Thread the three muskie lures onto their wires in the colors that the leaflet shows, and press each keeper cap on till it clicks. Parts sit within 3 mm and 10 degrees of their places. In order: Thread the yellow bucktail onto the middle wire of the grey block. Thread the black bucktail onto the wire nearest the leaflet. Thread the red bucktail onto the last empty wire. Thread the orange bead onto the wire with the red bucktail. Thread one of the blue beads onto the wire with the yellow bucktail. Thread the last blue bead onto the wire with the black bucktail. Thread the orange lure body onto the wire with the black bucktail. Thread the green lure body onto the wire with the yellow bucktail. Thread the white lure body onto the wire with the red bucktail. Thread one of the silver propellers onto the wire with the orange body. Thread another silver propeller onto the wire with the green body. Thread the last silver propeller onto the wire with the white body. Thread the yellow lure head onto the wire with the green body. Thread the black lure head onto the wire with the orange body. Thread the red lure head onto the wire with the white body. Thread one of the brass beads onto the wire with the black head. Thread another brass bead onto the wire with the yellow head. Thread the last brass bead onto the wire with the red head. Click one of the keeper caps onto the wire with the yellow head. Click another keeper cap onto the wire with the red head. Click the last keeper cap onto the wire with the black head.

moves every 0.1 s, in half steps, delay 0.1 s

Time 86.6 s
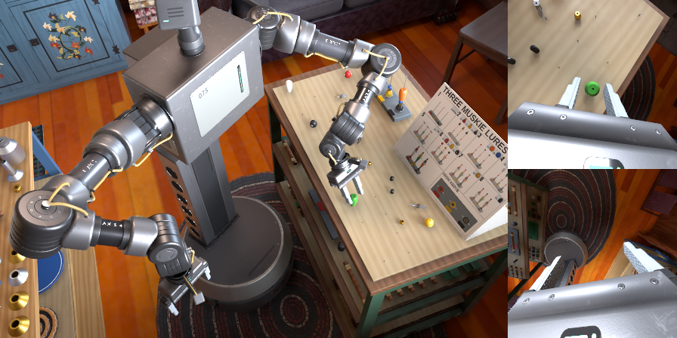C553 R434784362500600500435500424110e385678357 L556829456533586461424500435044e577744524

L500520500
L501510502498500501500
hold
L500500500
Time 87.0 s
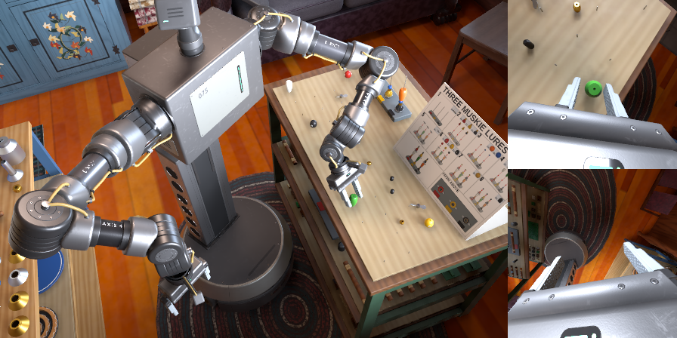C553 R434784362500600500435500424110e385678357 L556832456533586461424500435044e577746526

hold
L499500498500500500478
hold
hold
hold
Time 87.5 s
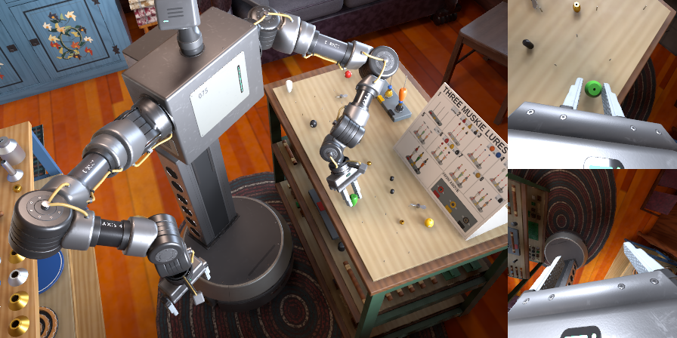C553 R434784362500600500435500424110e385678357 L556832456533586461424500435026e577746525

hold
hold
L500490500
L499478502
L502466512
